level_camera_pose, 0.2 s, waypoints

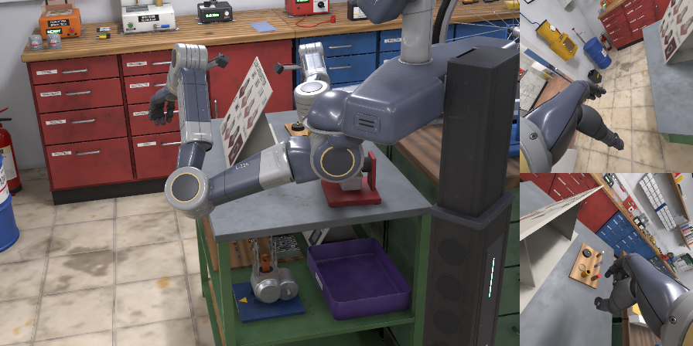R 134 698 2045, 13 98 16, -3 -16 99, 30, tips 15 15 124, 15 77 125, 6 44 74, -10 41 66, -21 39 59. L -222 578 1536, 2 100 10, 61 7 -79, 96, tips 15 12 123, 21 -106 124, 4 -106 125, -13 -107 122, -28 -104 102. Base. Camera 900, -2 42 91, 100 4 0
R534675761513598516497484599030t500500500i500500500m500500500r500500500l500500500 L444645634502600510561507421096t500500500i500500500m500500500r500500500l500500500 B500500500

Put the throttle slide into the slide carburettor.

R534679771517596522472483594006t500512498i501487498m500500499r500500499 L445645634502600510561507421096
